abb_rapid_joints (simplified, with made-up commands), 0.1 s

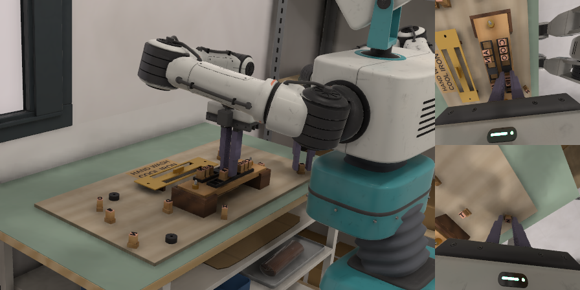R joints 110 59 -123 124 90 -71 102, 369 -257 35, 0 0 -100, -64 -77 0, 27. L joints 100 22 -100 107 97 -81 -2, 394 45 88, 0 0 -100, -100 -8 0, 15. Torso joints 357. Base. Camera -451 1110 615, 61 -73 -32, -75 -66 8
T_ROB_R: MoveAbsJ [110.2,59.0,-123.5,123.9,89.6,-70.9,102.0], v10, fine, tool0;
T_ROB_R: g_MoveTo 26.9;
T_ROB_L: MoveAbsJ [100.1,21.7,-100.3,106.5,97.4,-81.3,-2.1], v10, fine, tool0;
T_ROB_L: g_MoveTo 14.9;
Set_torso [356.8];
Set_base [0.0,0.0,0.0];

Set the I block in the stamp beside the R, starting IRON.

T_ROB_R: g_MoveTo 7.9;
T_ROB_L: MoveAbsJ [100.1,21.7,-100.4,106.6,97.2,-81.2,-2.0], v10, fine, tool0;
T_ROB_L: g_MoveTo 26.9;
Set_base [0.0,0.1,0.0];
